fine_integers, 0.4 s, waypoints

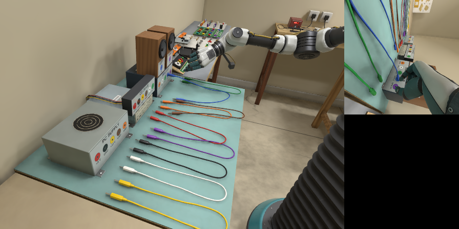R 575 -531 75, 76 -33 -56, 44 90 7, 8, tips 15 31 125, 15 63 125, 6 43 74, -10 40 66, -22 39 59. Base. Camera 776 351 464, -13 -80 -59, -99 12 6
57467,-53062,7508,5283,21028,-1834,764,1526,3052,12473,1533,6318,12548,633,4313,7366,-965,4033,6591,-2152,3935,5932,0,0,0

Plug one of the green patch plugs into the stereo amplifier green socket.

57386,-52912,892,5281,21032,-1838,765,1512,3066,12472,1511,6224,12533,610,4373,7413,-966,4033,6602,-2130,3940,5944,1,-6,-1
